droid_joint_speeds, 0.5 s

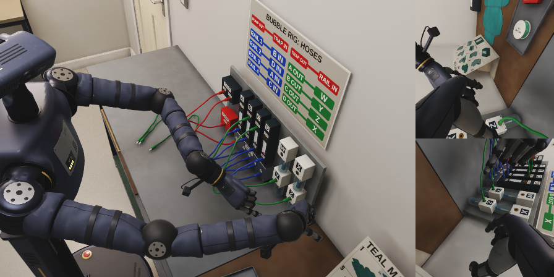R joints 72 12 -27 29 66 -65 -128, 814 -196 224, 76 -3 -64, -18 95 -26, 45, tips 18 7 124, 14 91 125, 7 44 74, -10 40 66, -22 39 60. L joints 70 12 -84 85 21 -55 3, 652 -66 185, 68 27 -68, -36 93 0, 71, tips 15 11 123, 15 -106 124, 7 -44 74, -10 -40 66, -21 -39 60. Torso joints 790. Base. Camera 468 -738 1157, 5 70 -71, 100 -7 0

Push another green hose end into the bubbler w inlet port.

[0.00, 0.00, 0.00, 0.00, 0.00, 0.00, 0.00, 0.25, -0.005, -0.014, -0.002, 0.000, 0.011, -0.002, 0.000, 0.000, 0.000, 0.000, 0.000, 0.000, 0.000, 0.000, 0.000, 0.00, 0.00, 0.00, 0.00, 0.00, 0.00, 0.00, 0.26, 0.000, 0.000, 0.000, 0.000, 0.000, 0.000, 0.000, 0.000, 0.000, 0.000, 0.000, 0.000, 0.000, 0.000, 0.000, 0.000, 0.000, 0.000, 0.000]
